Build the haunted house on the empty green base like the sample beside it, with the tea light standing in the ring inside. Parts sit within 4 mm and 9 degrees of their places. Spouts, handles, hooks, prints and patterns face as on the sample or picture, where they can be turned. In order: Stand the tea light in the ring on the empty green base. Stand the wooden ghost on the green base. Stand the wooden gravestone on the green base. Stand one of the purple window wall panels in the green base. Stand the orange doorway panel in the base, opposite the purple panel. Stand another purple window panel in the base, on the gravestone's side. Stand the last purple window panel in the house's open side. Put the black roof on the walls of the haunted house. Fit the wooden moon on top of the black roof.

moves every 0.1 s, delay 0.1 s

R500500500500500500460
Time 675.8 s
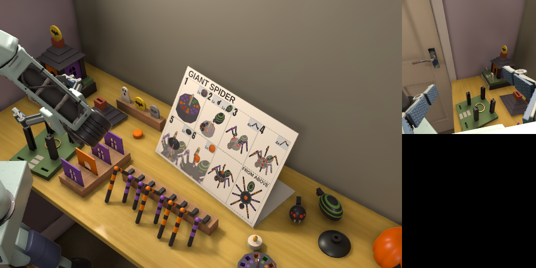C543 R395703504437526573571482567138e385616444

R503502499500499499460
R508504496500498497460
R517508492500496494460
R527513489500493491460
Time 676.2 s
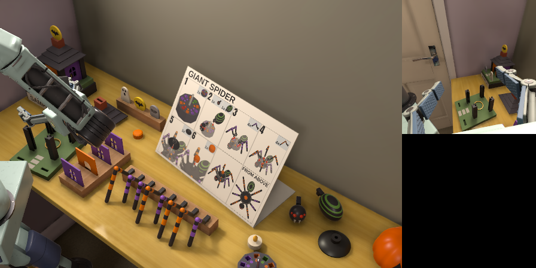C543 R399705502436529571568478570103e388617445

R535518486500490488460
R541521483499489486466
R542521482499489485500
R542521481500489485500
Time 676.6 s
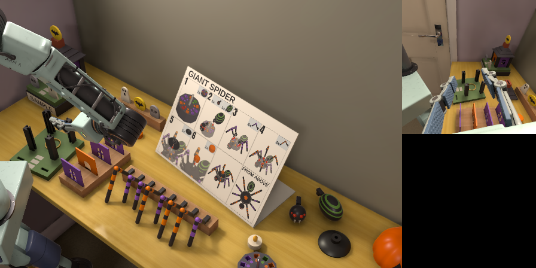C543 R416713495432542560550466580055e402621446

R542521481500489485500
R543521482499488484500
R543521482499488484500
R543522482500489485500
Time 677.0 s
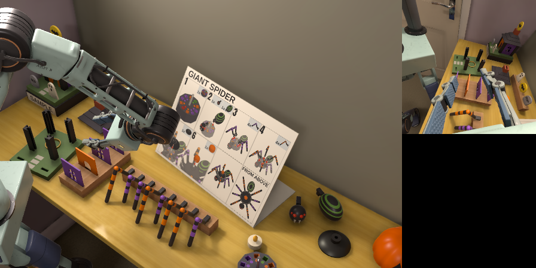C543 R435722486434558548526458587055e413627447

R544521482500489485500
R543519482499489484500
R545518481499488484500
R545516481500489485500
